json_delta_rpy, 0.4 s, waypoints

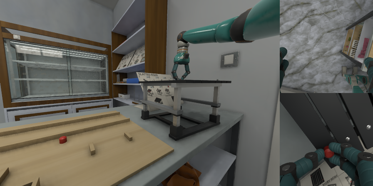R 412 -667 211, 4 3 -100, 73 68 4, 5, tips 0 -10 145, 12 12 146, -12 11 146. L 510 465 354, 26 0 -97, -1 -100 0, 126, tips 0 75 145, 12 -74 147, -12 -74 147. Base. Head -46 6. Camera 168 -66 183, 69 -71 -10, -72 -70 0

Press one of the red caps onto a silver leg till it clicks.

{"right": {"position": {"x": 0.3, "y": -0.3, "z": 0.8}, "grip": 0.08, "thumb": {"thumb_x": 0.0, "thumb_y": -3.2, "thumb_z": 0.6}, "index": {"index_x": 0.0, "index_y": 3.7, "index_z": 0.6}, "middle": {"middle_x": 0.0, "middle_y": 2.8, "middle_z": 0.7}}, "left": {"position": {"x": -0.1, "y": -0.1, "z": 0.6}}, "head": {"pan": 0.0, "tilt": 0.1}}
